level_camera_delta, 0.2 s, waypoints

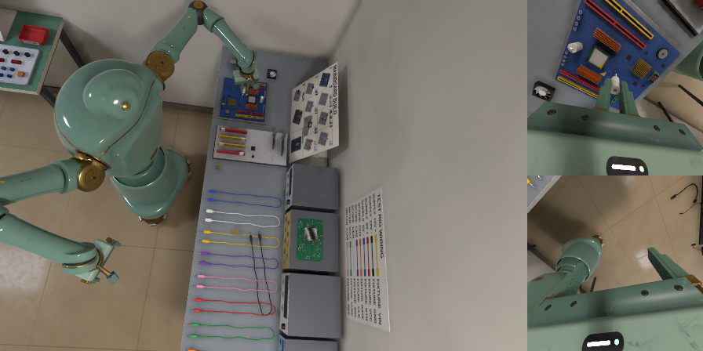R -359 1095 45, 0 100 0, -40 0 -92, 110. L 87 1261 853, 0 100 0, -96 0 -28, 15. Base. Camera 1371, 13 94 31, 99 -14 0

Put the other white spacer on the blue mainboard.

R500500499500500500500 L499506498500500500496 B500500500
